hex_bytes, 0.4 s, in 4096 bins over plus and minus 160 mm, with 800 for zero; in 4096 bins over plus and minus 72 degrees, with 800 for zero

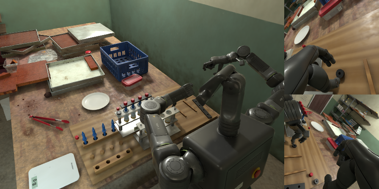R 433 615 1005, -34 94 6, -92 -35 16, 34, tips 15 13 110, 15 80 111, 6 44 74, -10 40 66, -21 39 59. L 179 818 902, -3 100 2, 80 3 -59, 38, tips 15 -20 124, 24 -73 125, 7 -73 125, -10 -40 66, -21 -39 59. Base. Camera 886, 0 62 78, 100 -1 0

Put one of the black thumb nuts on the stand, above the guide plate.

8037F77F9800800800A6C8008008008008008008008008008008008008008008007FE8078AB8008008009B8800800800800800800800800800800800800800800800800800800
